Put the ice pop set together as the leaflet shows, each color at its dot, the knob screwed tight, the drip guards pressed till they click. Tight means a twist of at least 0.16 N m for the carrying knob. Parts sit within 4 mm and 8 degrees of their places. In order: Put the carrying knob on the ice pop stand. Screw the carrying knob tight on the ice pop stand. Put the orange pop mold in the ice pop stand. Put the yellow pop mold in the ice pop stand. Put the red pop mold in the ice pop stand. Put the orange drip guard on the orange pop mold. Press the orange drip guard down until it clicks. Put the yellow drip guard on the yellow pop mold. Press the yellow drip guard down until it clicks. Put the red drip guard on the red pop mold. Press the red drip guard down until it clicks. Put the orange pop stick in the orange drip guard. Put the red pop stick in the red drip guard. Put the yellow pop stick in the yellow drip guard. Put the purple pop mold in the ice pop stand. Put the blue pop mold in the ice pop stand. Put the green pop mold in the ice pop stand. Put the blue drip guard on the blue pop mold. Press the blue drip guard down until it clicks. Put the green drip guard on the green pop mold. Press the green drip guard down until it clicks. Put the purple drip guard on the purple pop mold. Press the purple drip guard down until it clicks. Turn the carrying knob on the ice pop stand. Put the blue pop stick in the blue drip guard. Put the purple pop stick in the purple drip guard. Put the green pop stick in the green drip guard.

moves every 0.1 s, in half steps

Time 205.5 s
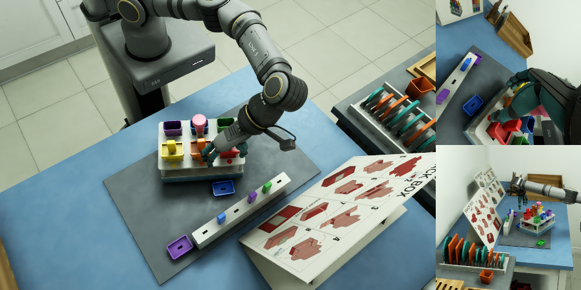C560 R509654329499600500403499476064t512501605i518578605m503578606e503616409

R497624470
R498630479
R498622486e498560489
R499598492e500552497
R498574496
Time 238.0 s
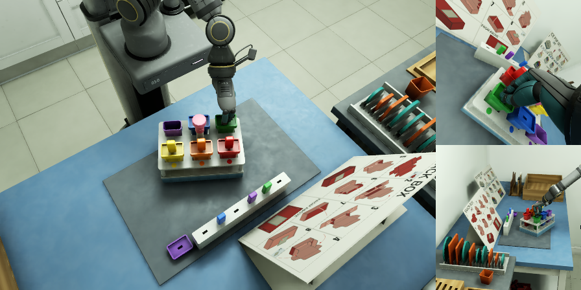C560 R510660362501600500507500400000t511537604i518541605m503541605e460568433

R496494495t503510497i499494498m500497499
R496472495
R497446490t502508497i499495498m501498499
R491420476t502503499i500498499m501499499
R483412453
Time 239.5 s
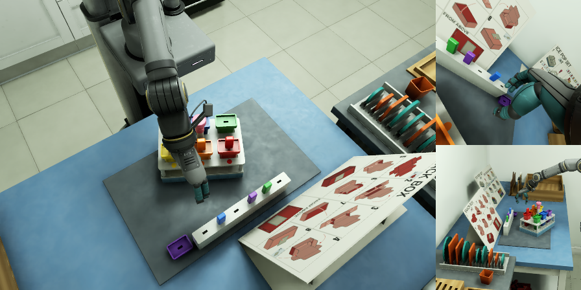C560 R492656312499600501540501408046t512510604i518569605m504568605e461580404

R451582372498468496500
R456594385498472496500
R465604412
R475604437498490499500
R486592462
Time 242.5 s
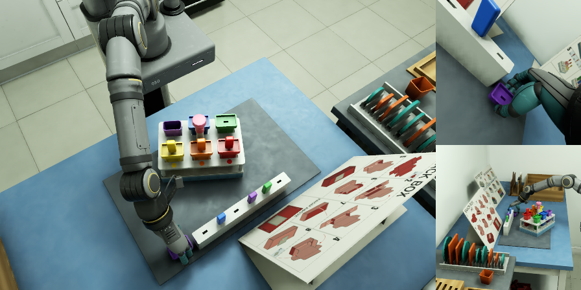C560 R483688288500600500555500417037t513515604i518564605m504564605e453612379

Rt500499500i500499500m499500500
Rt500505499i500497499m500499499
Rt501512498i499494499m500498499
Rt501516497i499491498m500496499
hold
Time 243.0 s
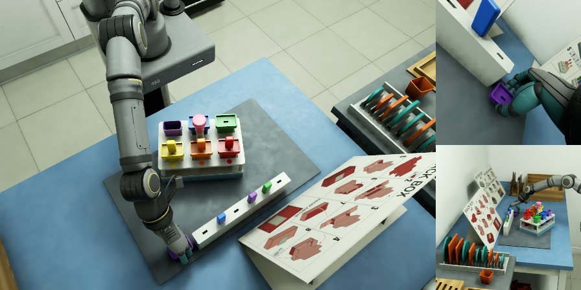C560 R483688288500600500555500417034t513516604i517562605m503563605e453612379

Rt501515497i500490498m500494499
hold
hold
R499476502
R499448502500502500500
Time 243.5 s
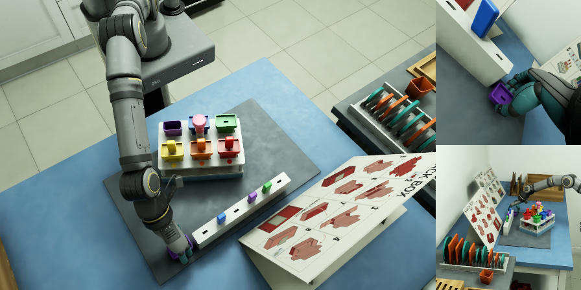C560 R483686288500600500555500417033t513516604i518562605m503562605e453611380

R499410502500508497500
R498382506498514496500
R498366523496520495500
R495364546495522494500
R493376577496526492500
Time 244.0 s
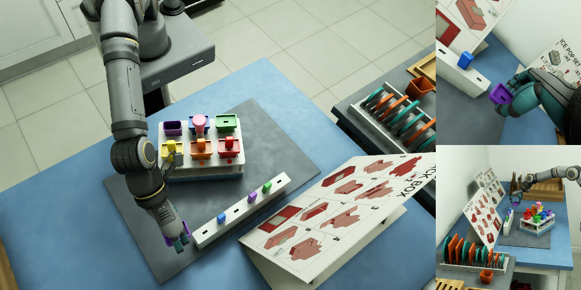C560 R482663292503600497546496411033t513516604i518562605m503562605e454596387

R491394603496526492500
R490412624496526492500
R489426636495526494500
R487434642495526494500
R489438643495526494500
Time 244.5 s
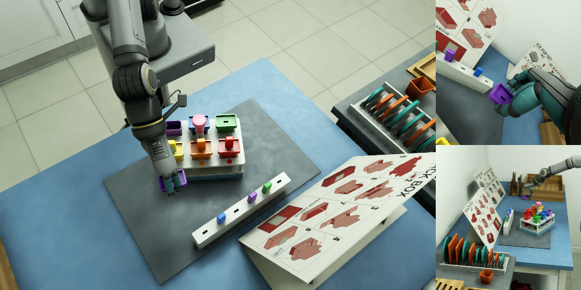C560 R481646317507599492528490405033t513516604i518562605m503562605e453574413

R489440643495526494500
R489444639495526494500
R491450630495524494500
R491462613496520495500
R493488587498516496500
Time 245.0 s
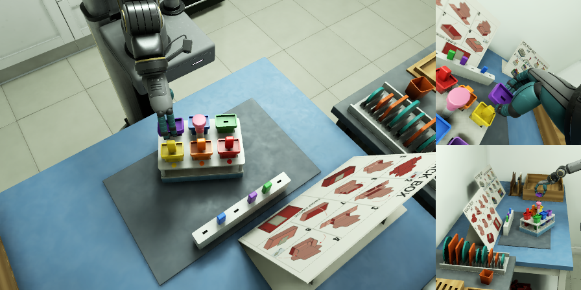C560 R479636343510598486512485402033t513516604i518562605m503562605e447567443

R495516561498512499500
R498538533
R501544516
R501534506
hold
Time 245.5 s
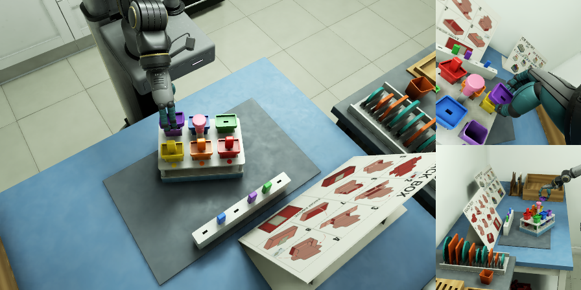C560 R478642349510598485507484402033t513516604i518562605m503562605e447567449

R500508500501500498500
hold
hold
hold
B496500500
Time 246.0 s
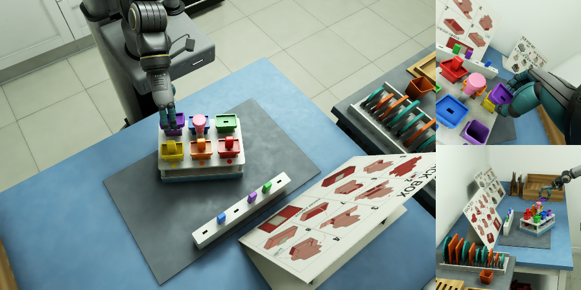C560 R478642349511598485507485401033t513516604i518562605m503562605e447567449

B485500500
Rt500515497 B474500500
B472500500
B482500500
hold
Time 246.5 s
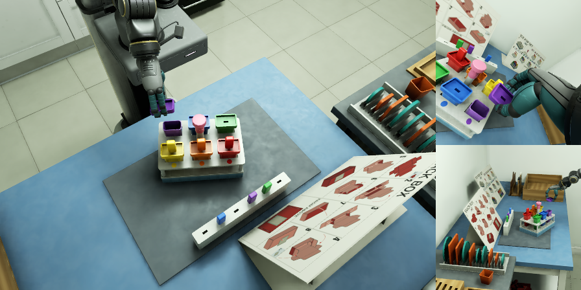C560 R472642359511598485507484402033t512516604i518562605m503562605e442567458

hold
hold
hold
hold
hold
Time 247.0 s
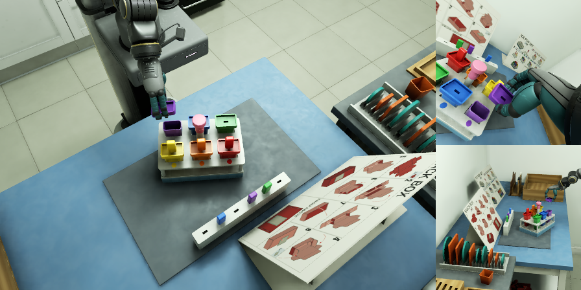C560 R472642358511598485507485401033t512516604i518562605m503562605e442567457

R506506502
R514514505
R517530507
R517544507
R512550504
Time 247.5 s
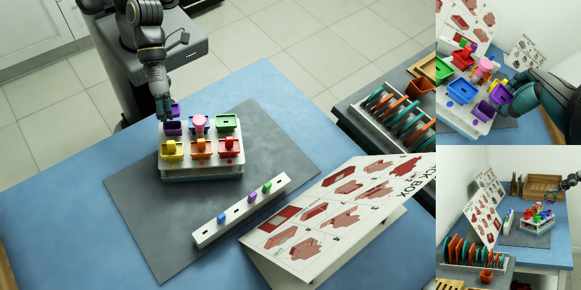C560 R475647359510598485507485401033t512516604i518562605m503562605e444567456

R508548503
R504538501
R502530501
hold
hold
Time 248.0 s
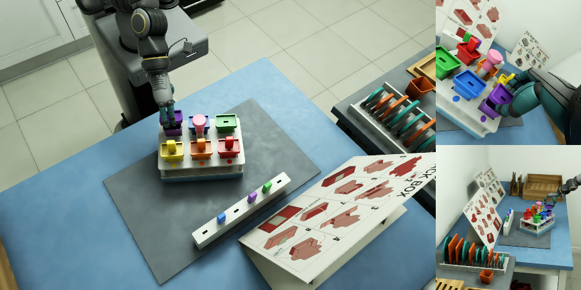C560 R476654359511598485507485401033t512516604i518562605m503562605e449567453

hold
R500502497
hold
hold
hold
hold
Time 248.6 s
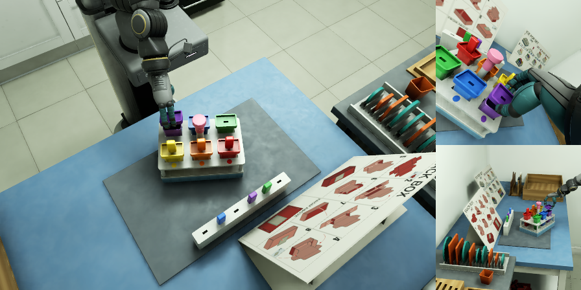C560 R476654359511598485507485401033t512516604i518562605m503562605e449567453

Rt502515497m501494498
hold
hold
R500500497
hold
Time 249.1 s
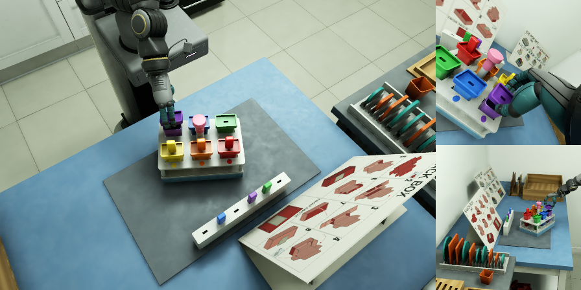C560 R475654359511598485507485401033t513516604i518562605m504562605e449567453

hold
hold
R500508497
R498516499500498500500
R498520499
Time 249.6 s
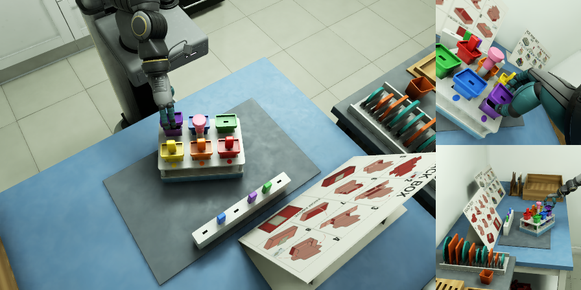C560 R475655359511598485508484402033t513516604i518562605m504562605e450567452

R500520500
R500518500
R500514500502500501500
R497508500503500502500
R494504501508500506500
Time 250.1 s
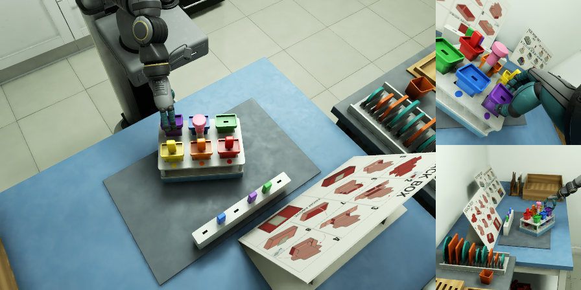C560 R475658359510599486508485401033t513516604i518562605m504562605e453568451

R497504498516500512500
R499508494526500519500
R503510492526500519500
R505510494
R505506496
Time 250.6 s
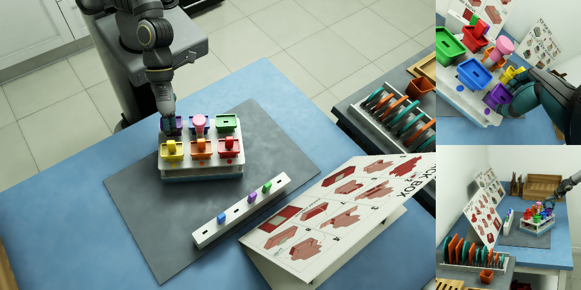C560 R475660359500600500509500400033t513516604i518562605m504562605e447567444

hold
hold
hold
Rt501513498i499492499m500495499
Rt501505499i500497499m500498499
Rt500499500i500501500m500501500
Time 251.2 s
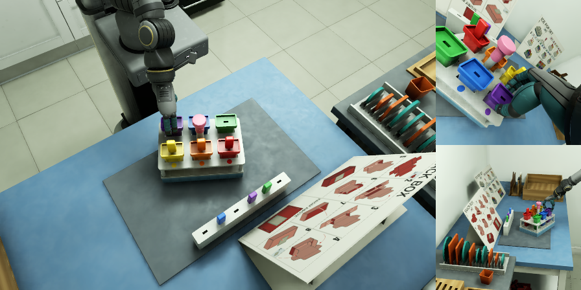C560 R475660359500600500509500400034t513516604i518562605m504562605e446567443

Rt500499500
Rt500499500i500502500m500502500
Rt500498500i500502500m500502500
Rt500497500i500504500m500504500
Ri500503500
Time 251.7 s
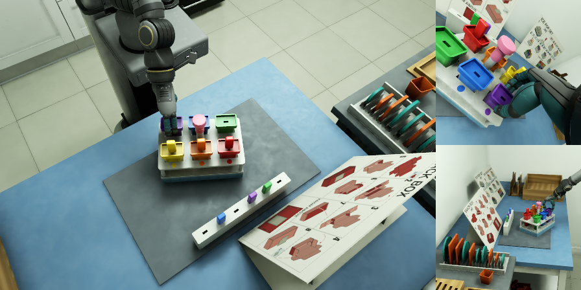C560 R475660359500600500509500400040t513513604i518565605m504565605e446567443

hold
Ri500501500
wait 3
R498488499
R498474499t500502500i500498500m499499500
R500470497t500505500i500495500m499495500
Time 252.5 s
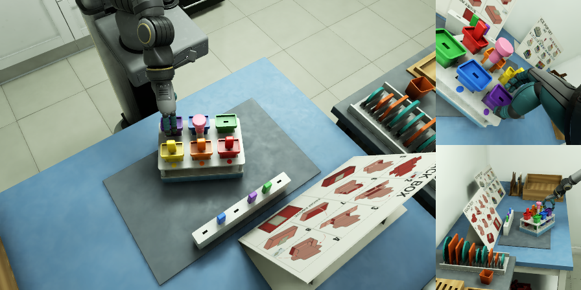C560 R475658359500600500509500400042t513512604i518566605m504567605e447567444

R501478498
Rt500505500i500495500m500495500
Rt500504500i500495500m500495500
Rt500504500i500495500m500495500
Rt500504500i500495500m500495500
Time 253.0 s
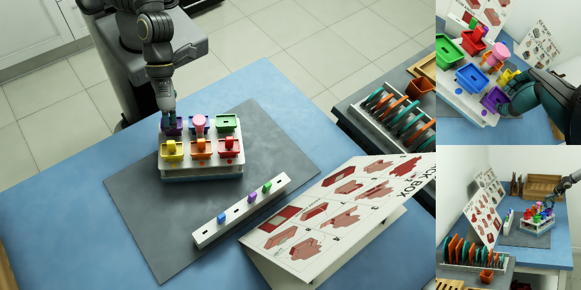C560 R475656359500600500509500400028t513518604i518558605m503559605e447567446

Rt500504500i500495500m500495500
Rt499504500i500495500m500495500
Rt499504500i500495500m500495500
Rt500504500i500495500m500495500
Rt500504500i500495500m500495500
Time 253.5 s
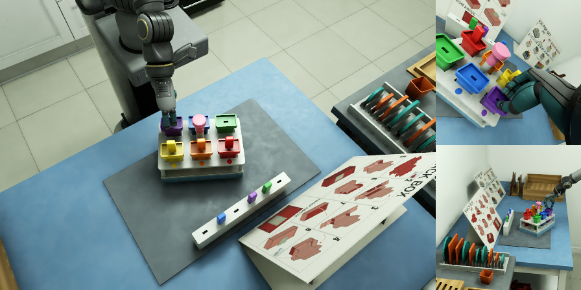C560 R475656359500600500509500400015t513524604i518551605m503551605e447567446

Rt500504500i500495500m500495500
Rt500505500i500495500m500495500
Rt500505500i500495500m500495500
Rt500505500i500494500m500495500
Rt500505500m500495500
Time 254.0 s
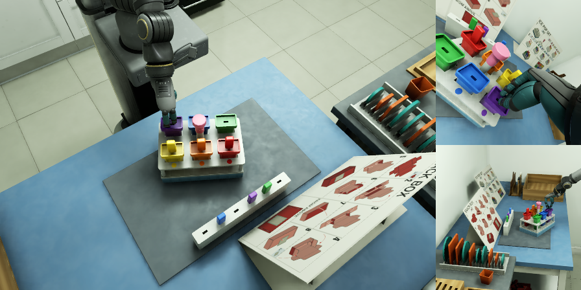C560 R475656359500600500509500400002t513530605i518544606m503544605e447567446

Rt500505500
Rt500505500
Rt500504500
Rt500505498i499496498m500498499
Rt501507497i499494498
Rt500503499i499497499m500499500
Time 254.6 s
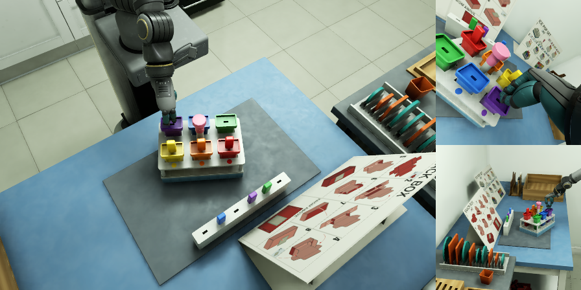C560 R475656359500600500509500400000t512535604i518542605m503541605e447567446

Rt501504499i500497499m501499500
R500500500
R499500502t501504499
hold
hold
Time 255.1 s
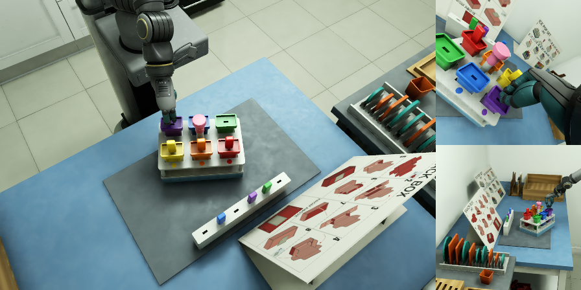C560 R475656359500600500509500400000t513534605i518542605m504541605e447567447

Ri499497499
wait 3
Rm500500499
R498508499t501503499
R500520500
R500526500t501504499
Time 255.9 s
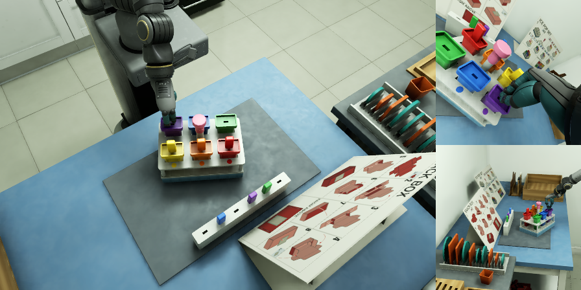C560 R475658359500600500509500400000t512534605i518542605m504541605e447567446

R502526501m500499500
R500522500
R500520500
R500522500t501507498i500495498m500498499
R498524499t502511496i499492497m500497498
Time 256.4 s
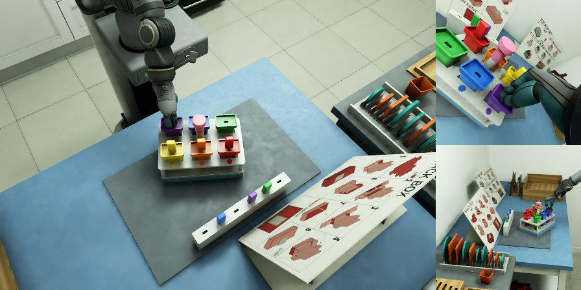C560 R476660359500600499509499400000t511535604i518541605m504541605e446567443

Rt503512495i499491496m500496498
R496524499t503513495
hold
Ri499490496m500494498
hold
R502504494
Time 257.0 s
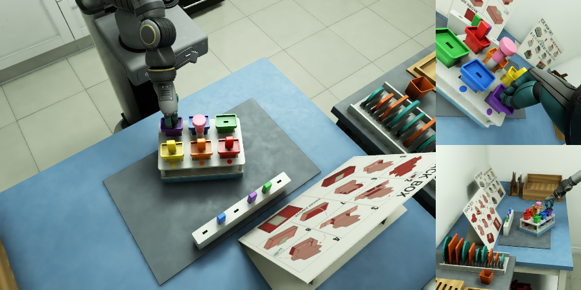C560 R476660359500600500509500400000t509535604i517539604m503540605e446567442

hold
hold
hold
Rt504508497i500498499m501499498
R497502500m501499499
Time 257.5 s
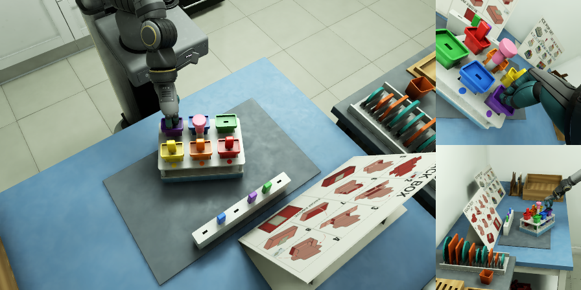C560 R477660359500600500509500400000t510535604i517538604m503540605e446567442

R497500500t503508497
R498498499t503512495i500493497m500497498
R498498499
Rt503512496i499493497
R494496501t503510496
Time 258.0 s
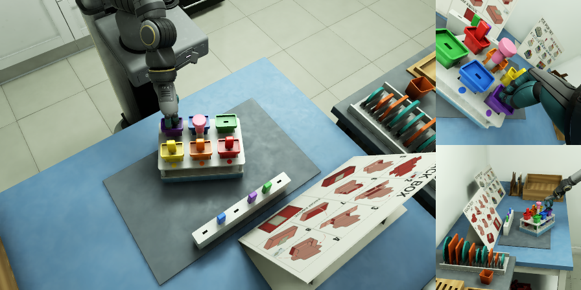C560 R476660359500600500509500400000t511537603i519539604m503541605e446567443

R492492501
R490484503t503510496m501496498
R494474501
R498460499t503504498i499499499m501501499
R505446496t502488501i500513502m499514501
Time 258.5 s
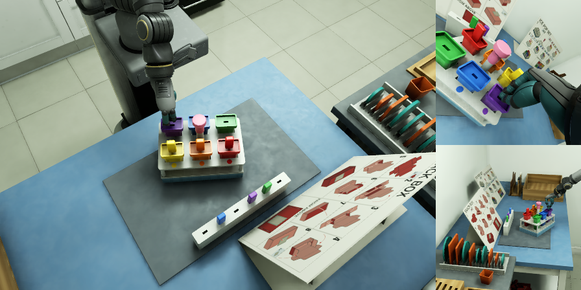C560 R475657359500600500509500400000t511537603i518539605m503541605e447567447

R517432490t501475501i502526502m499524501
R530424487t501473501i501526501m500524501
R543422479t501481501i499519499
R551428475m501508499
R555438473
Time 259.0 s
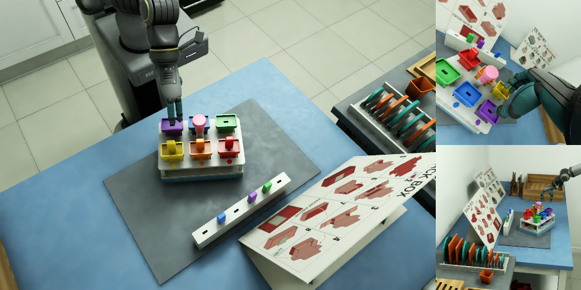C560 R481642357500600500509500400044t513511605i518568606m503567606e448567450

R555450473t500499500
R552466476
R547482477498500499500
R539502481
R529518484
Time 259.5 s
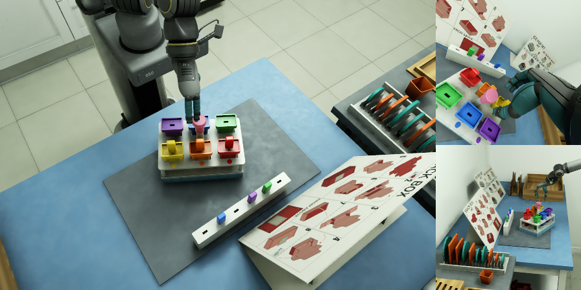C560 R491635352500600500509500400046t513510605i518569605m503569605e447567442

R520528490
R509528494
R504522498
hold
hold
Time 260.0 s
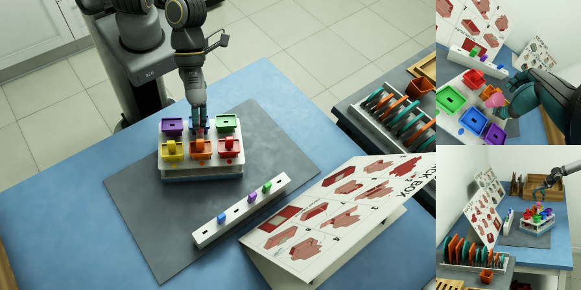C560 R493640351500600499509499400046t513510605i518569605m503569605e446568438

hold
hold
R500508497
R500518497503500500500
R500526497
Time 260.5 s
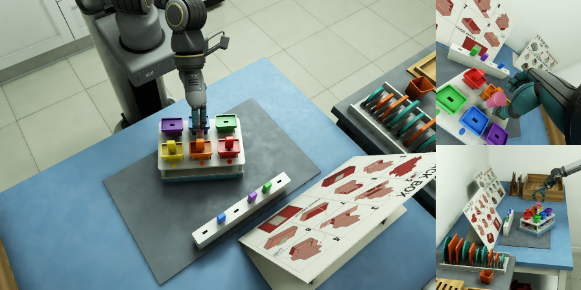C560 R493641351500600500509500400046t513510605i518569605m503569605e446568437

R500526497
R501520498
R501514498
hold
hold
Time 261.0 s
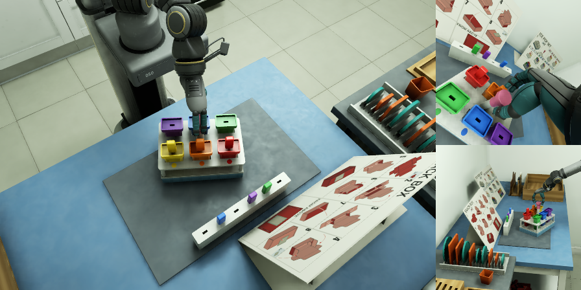C560 R494645351500600501509501400046t513510605i518569605m503569605e446568435

hold
R498500499t500503500i500497500m500498500
Rt500505500i500495500m500495500
Ri500495500
Rt500505500i500495500m500495500
Rt500504500i500495500m500495500
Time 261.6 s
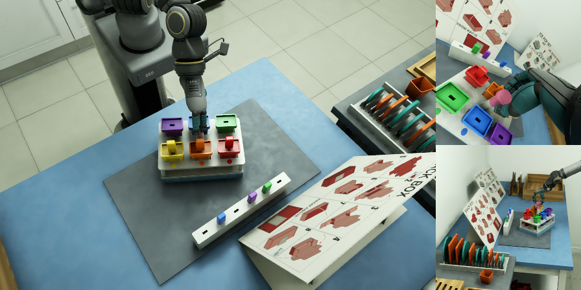C560 R494645351500600501509501400037t513514605i518564605m503564605e446568435

Rt500504500i500495500
Rt500505500i500495500m500496500
Rt500505500i500495500m500496500
Rt500500499i500499500m500496501
Rm500495501
Rt501514497i500491498m500497499
Rt502527492i499483495m501494497
Rt502528492i499483495
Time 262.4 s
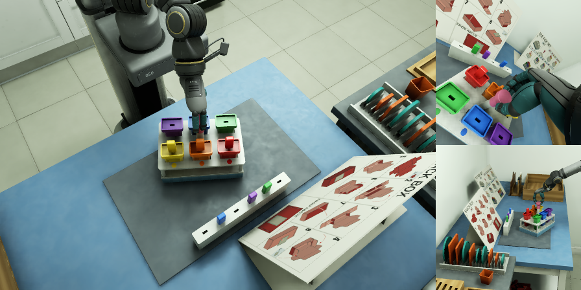C560 R494645351500600501509501400026t513519604i518558605m503558605e446568435

Rt502526492m501493497
Ri499483495m500492497
Rt502526491i500482494
Rt503527491
Rt503528490i499481494m501491497
Rt503529489i498480493m501491496
Rt503534485i498477491m501489495
R500496497
R500492497
R500488497
R498484499
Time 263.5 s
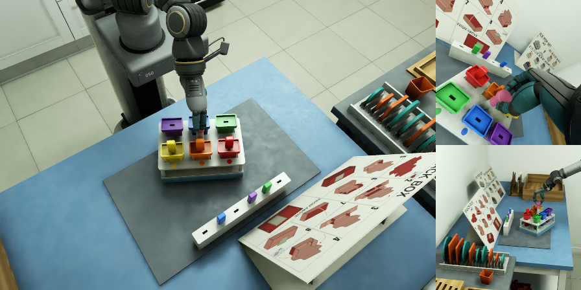C560 R494645351500600501509501400025t513520604i517558605m503558605e446568435

R498480499
R498480499
hold
hold
hold
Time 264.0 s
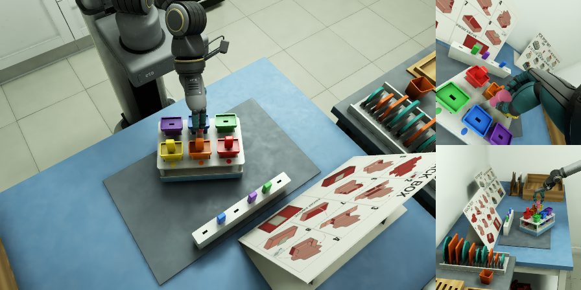C560 R493643351500600501509501400025t513520604i516558605m503558605e446568436

R500488500
hold
hold
hold
hold
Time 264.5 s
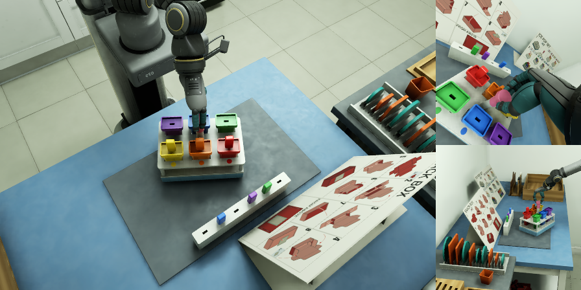C560 R494643350500600501509501400025t513520604i516558605m503558605e446568436

R500482500
R500482500498498499500
R500482500498494499500
R500488500498486499500
R498490499499478502500
